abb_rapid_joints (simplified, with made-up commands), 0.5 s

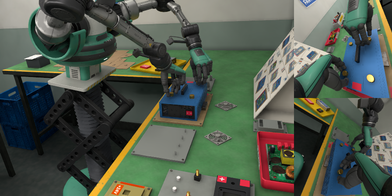R joints 131 38 -140 122 104 -18 -5, 405 -42 94, 0 -1 -100, 32 95 -1, 28, tips 15 25 124, 23 68 126, 7 68 125, -10 40 66, -21 39 59. L joints 114 51 -121 113 85 -33 10, 485 99 91, 1 1 -100, -60 80 0, 27, tips 15 -26 124, 24 -68 125, 6 -68 125, -10 -40 66, -22 -39 60. Torso joints 242. Base. Camera 681 -938 492, -36 84 -41, 93 36 -8
T_ROB_R: MoveAbsJ [130.9,38.1,-139.6,122.1,103.7,-17.8,-4.8], v10, fine, tool0;
T_ROB_R: g_MoveTo 27.7;
T_ROB_R: Set_thumb [14.7,25.4,124.1];
T_ROB_R: Set_index [23.4,68.0,125.7];
T_ROB_R: Set_middle [6.8,68.1,125.4];
T_ROB_R: Set_ring [-9.6,40.3,65.9];
T_ROB_R: Set_little [-21.4,39.5,59.4];
T_ROB_L: MoveAbsJ [113.6,51.4,-121.4,112.9,85.2,-32.8,9.7], v10, fine, tool0;
T_ROB_L: g_MoveTo 27.0;
T_ROB_L: Set_thumb [14.6,-25.8,123.9];
T_ROB_L: Set_index [23.6,-67.7,125.1];
T_ROB_L: Set_middle [6.2,-67.9,125.0];
T_ROB_L: Set_ring [-9.8,-40.1,65.6];
T_ROB_L: Set_little [-21.6,-39.1,59.7];
Set_torso [242.3];
Set_base [0.0,0.0,0.0];

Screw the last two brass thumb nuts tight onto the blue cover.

T_ROB_R: MoveAbsJ [107.0,45.2,-112.7,110.4,120.2,-45.9,-52.1], v300, fine, tool0;
T_ROB_R: g_MoveTo 27.6;
T_ROB_R: Set_thumb [14.9,25.5,124.1];
T_ROB_R: Set_index [23.3,68.0,125.8];
T_ROB_R: Set_middle [6.0,67.5,124.8];
T_ROB_R: Set_little [-21.1,39.5,59.2];
T_ROB_L: MoveAbsJ [102.3,52.2,-108.2,120.2,53.2,-53.2,57.7], v150, fine, tool0;
T_ROB_L: Set_thumb [14.3,-25.8,123.9];
T_ROB_L: Set_index [23.6,-67.9,125.2];
T_ROB_L: Set_middle [6.2,-67.8,125.0];
T_ROB_L: Set_ring [-9.8,-40.5,65.8];
T_ROB_L: Set_little [-21.1,-38.9,59.7];
Set_torso [240.9];
Set_base [-0.1,-0.1,0.0];
